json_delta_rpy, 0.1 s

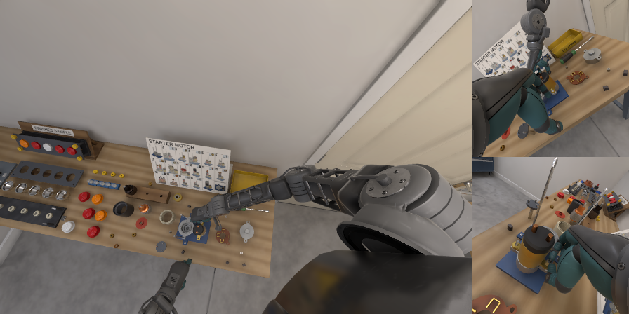R 395 -8 67, -10 12 -99, 77 63 0, 0, tips 14 36 107, 20 56 108, 6 44 74, -10 41 66. L 281 159 173, 0 0 -100, -46 89 0, 36, tips 15 -12 124, 16 -82 126, 6 -43 74, -10 -40 66. Base. Camera 201 -46 1027, 28 -32 -90, -75 -66 0

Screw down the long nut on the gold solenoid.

{"right": {"thumb": {"thumb_x": -1.8, "thumb_y": -8.7, "thumb_z": 3.4}, "index": {"index_x": -2.7, "index_y": 9.1, "index_z": 4.4}}, "left": {"grip": 0.38}}
